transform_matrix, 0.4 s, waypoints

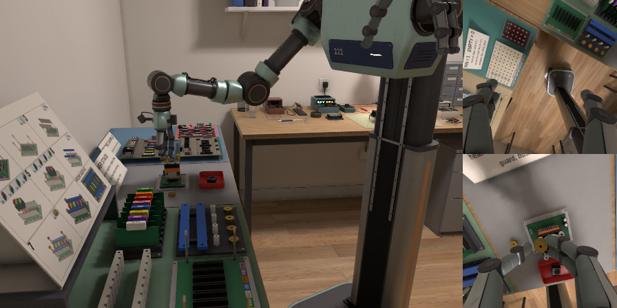R 576 -362 115, 0 0 -100, -60 -80 0, 22, tips 0 -21 146, 12 17 146, -12 20 147. L 410 362 495, 0 0 -100, 0 -100 0, 126, tips 0 75 145, 12 -74 147, -12 -74 147. Base. Camera 948 782 526, -45 -83 -33, -88 48 0
right matrix: 0.799 -0.601 -0.003 0.576 -0.601 -0.799 0.005 -0.362 -0.005 -0.002 -1.000 0.115; gripper: 0.022; thumb: 0.000 -0.021 0.146; index: 0.012 0.017 0.146; middle: -0.012 0.020 0.147
left matrix: 1.000 0.000 -0.002 0.410 0.000 -1.000 -0.001 0.362 -0.002 0.001 -1.000 0.495; gripper: 0.126; thumb: 0.000 0.075 0.145; index: 0.012 -0.074 0.147; middle: -0.012 -0.074 0.147
base: 0.000 0.000 0.000

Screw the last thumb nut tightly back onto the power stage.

right matrix: 0.972 -0.234 0.003 0.582 -0.234 -0.972 0.002 -0.335 0.003 -0.003 -1.000 0.133; gripper: 0.035; thumb: 0.000 -0.026 0.146; index: 0.012 0.026 0.146; middle: -0.012 0.025 0.146
left matrix: 1.000 0.000 -0.001 0.411 0.000 -1.000 -0.001 0.362 -0.001 0.001 -1.000 0.495
